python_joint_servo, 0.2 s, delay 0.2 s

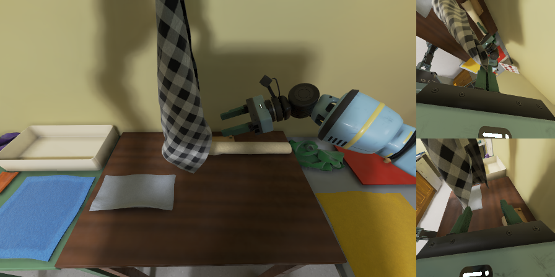R joints 99 39 -77 85 137 -50 -67, 569 -51 1019, 1 93 -37, 100 -1 0, 64. L joints 153 21 -84 64 129 -90 93, 517 49 1360, 15 -54 -83, 57 -64 52, 2. Torso joints 425. Base. Head 0 45. Camera 186 0 1337, 71 0 -70, 0 -100 0
right.servo_j([1.731, 0.678, -1.343, 1.479, 2.390, -0.877, -1.177])
right.gripper.move(0.064)
left.servo_j([2.667, 0.371, -1.470, 1.112, 2.254, -1.568, 1.623])
left.gripper.move(0.002)
torso.move(0.425)
base.move(0.000, 0.000, 0.000)
head.move(0.000, 0.779)

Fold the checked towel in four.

right.servo_j([1.756, 0.538, -1.369, 1.379, 2.384, -0.868, -1.176])
left.servo_j([2.668, 0.371, -1.470, 1.111, 2.255, -1.569, 1.624])
